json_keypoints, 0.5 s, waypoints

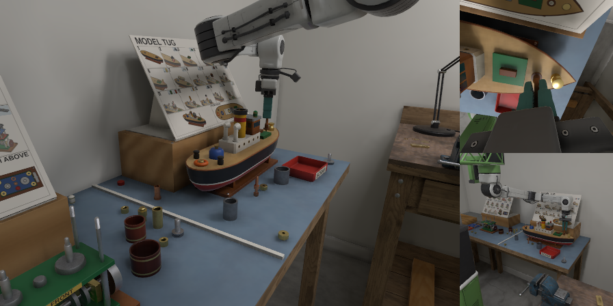R 586 -475 166, 0 1 -100, 17 -99 -1, 11. Base. Camera 389 567 376, 29 -90 -32, -95 -31 3
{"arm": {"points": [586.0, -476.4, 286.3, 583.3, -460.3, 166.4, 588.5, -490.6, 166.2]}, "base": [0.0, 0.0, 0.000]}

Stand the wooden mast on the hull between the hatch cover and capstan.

{"arm": {"points": [586.2, -475.0, 270.3, 583.8, -462.2, 150.2, 588.0, -488.7, 150.3]}, "base": [0.3, 0.3, 0.000]}
